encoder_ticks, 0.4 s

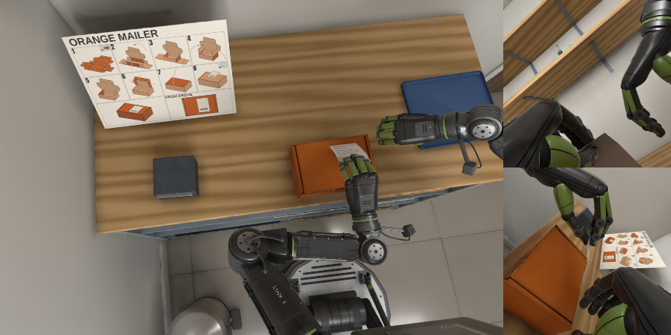R joints 77 36 -71 85 103 -58 -52, 554 -62 153, 24 16 -96, 1 99 17, 28, tips 15 26 125, 21 69 126, 4 68 125, -12 69 122, -27 71 110. L joints 65 29 -97 126 144 100 -89, 495 51 184, 87 1 -50, -50 -1 -87, 0, tips 16 -44 123, 20 -55 125, 5 -55 125, -12 -52 121, -28 -53 109. Torso joints 436. Base. Camera 302 352 1026, 24 -4 -97, -11 -99 1
2922,2460,1240,3014,3221,1393,1454,28,15,26,125,21,69,126,4,68,125,-12,69,122,-27,71,110,2792,2373,942,3480,3692,3190,1038,0,16,-44,123,20,-55,125,5,-55,125,-12,-52,121,-28,-53,109,436,0,0,2048

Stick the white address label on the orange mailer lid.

2922,2460,1240,3014,3221,1393,1454,28,15,26,125,21,69,126,4,68,125,-12,69,122,-27,71,110,2743,2365,975,3439,3661,3166,1029,0,17,-53,119,20,-47,122,4,-53,123,-12,-52,121,-28,-54,109,436,0,0,2048
